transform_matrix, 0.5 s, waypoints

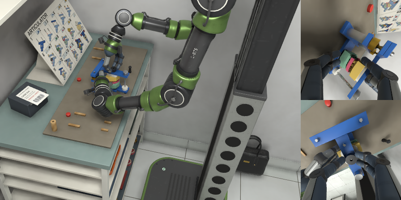R 455 -86 994, -1 -1 -100, -39 -92 1, 23, tips 0 -21 144, 12 18 146, -12 20 146. L 474 -42 929, 13 -81 -57, 43 -48 77, 50, tips 0 34 145, 12 -33 146, -12 -33 146. Base. Camera 102 1089 1947, 10 -72 -68, -97 -21 8
right matrix: 0.921 -0.389 -0.005 0.455 -0.389 -0.921 -0.013 -0.086 0.000 0.014 -1.000 0.994; gripper: 0.023; thumb: 0.000 -0.021 0.144; index: 0.012 0.018 0.146; middle: -0.012 0.020 0.146
left matrix: 0.895 0.426 0.129 0.474 0.344 -0.478 -0.808 -0.042 -0.283 0.768 -0.575 0.929; gripper: 0.050; thumb: 0.000 0.034 0.145; index: 0.012 -0.033 0.146; middle: -0.012 -0.033 0.146
base: 0.000 0.000 0.000

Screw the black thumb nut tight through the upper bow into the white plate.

right matrix: 0.841 0.541 0.000 0.455 0.541 -0.841 -0.002 -0.085 -0.002 0.002 -1.000 0.995; gripper: 0.020; thumb: 0.000 -0.018 0.144; index: 0.012 0.016 0.145; middle: -0.012 0.017 0.145
left matrix: 0.896 0.425 0.129 0.474 0.344 -0.479 -0.808 -0.042 -0.282 0.768 -0.575 0.929; gripper: 0.051; index: 0.012 -0.033 0.147; middle: -0.012 -0.032 0.146
